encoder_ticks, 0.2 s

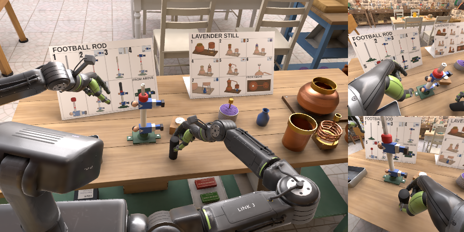R joints -41 100 37 109 116 -37 22, 465 -295 854, -4 57 -82, 100 7 1, 18, tips 15 24 124, 15 70 125, 7 44 74, -10 40 66, -21 39 60. L joints 113 22 -93 89 81 -56 93, 561 -60 1000, 3 -59 -81, -100 -8 2, 25, tips 15 -19 124, 15 -75 125, 6 -44 74, -10 -40 66, -22 -39 60. Torso joints 242. Base. Camera -266 -178 1609, 76 -11 -65, -9 -99 6
1577,3185,2470,3291,3363,1630,2294,18,15,24,124,15,70,125,7,44,74,-10,40,66,-21,39,60,3329,2303,987,3062,2968,1416,3102,25,15,-19,124,15,-75,125,6,-44,74,-10,-40,66,-22,-39,60,242,0,0,2048

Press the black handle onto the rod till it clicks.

1577,3185,2470,3291,3363,1630,2294,2,15,32,122,16,61,123,7,44,72,-10,40,64,-21,39,58,3329,2303,987,3062,2969,1416,3102,25,15,-18,124,15,-75,125,6,-43,74,-10,-40,66,-21,-39,60,242,0,0,2048
